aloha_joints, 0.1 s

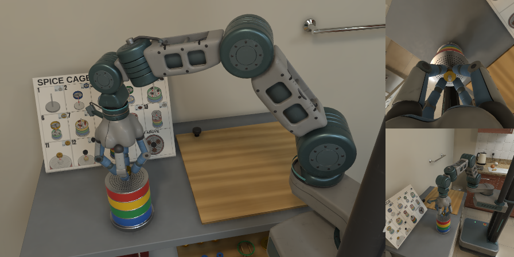R joints -23 -46 33 79 0 68 164, 377 488 170, 0 0 -100, -9 -100 0, 26, tips 0 -22 157, 22 0 157, 0 23 157, -23 0 157. Torso joints 573. Base. Camera -318 449 744, 81 -16 -56, -20 -98 -1
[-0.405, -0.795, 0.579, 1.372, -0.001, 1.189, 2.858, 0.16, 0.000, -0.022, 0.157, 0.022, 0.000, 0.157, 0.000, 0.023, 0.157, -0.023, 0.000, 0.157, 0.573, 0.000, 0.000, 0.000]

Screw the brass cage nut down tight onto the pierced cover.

[-0.405, -0.793, 0.576, 1.372, -0.003, 1.192, 2.862, 0.20, 0.000, -0.026, 0.157, 0.025, 0.000, 0.157, 0.000, 0.027, 0.157, -0.027, 0.000, 0.157, 0.574, 0.000, 0.000, 0.000]
